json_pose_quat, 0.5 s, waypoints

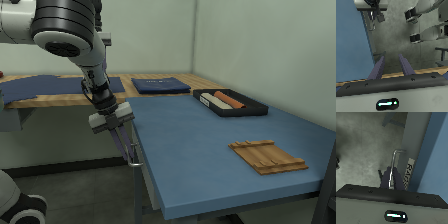R 490 -85 721, 32 -5 -94, 94 -10 33, 12. L 424 158 942, -1 -11 -99, -99 13 0, 51. Base. Camera 355 -735 1087, 37 88 -31, 93 -38 3
{"right": {"position": [0.490, -0.085, 0.721], "rotation": [0.128, 0.734, 0.658, 0.107], "gripper": 0.012}, "left": {"position": [0.424, 0.158, 0.942], "rotation": [0.041, 0.658, -0.751, 0.036], "gripper": 0.051}, "base": [0.000, 0.000, 0.000]}

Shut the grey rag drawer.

{"right": {"position": [0.492, -0.085, 0.721], "rotation": [0.133, 0.733, 0.657, 0.115], "gripper": 0.026}, "left": {"position": [0.425, 0.158, 0.942], "rotation": [0.041, 0.658, -0.751, 0.035]}}
